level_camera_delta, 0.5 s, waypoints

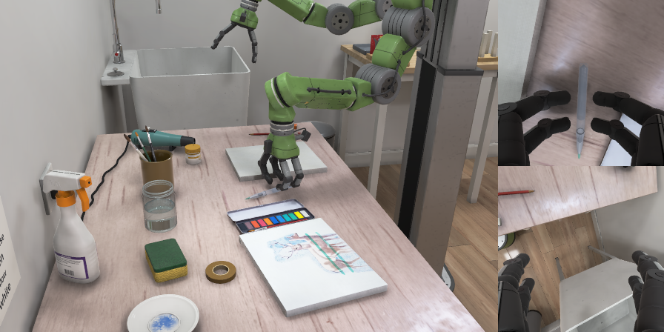R -51 348 1693, -31 95 -9, -95 -30 10, 126, tips 18 -74 147, 18 74 147, -18 74 147, -18 -74 147. L 80 576 1116, 0 100 0, 54 0 -84, 24, tips 18 20 130, 18 -20 130, -18 -20 131, -18 20 131. Base. Camera 592, 0 42 91, 100 0 0

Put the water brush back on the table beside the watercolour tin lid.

R500500500 L488403493500500500499t500500500i500499500m500501500r500500500
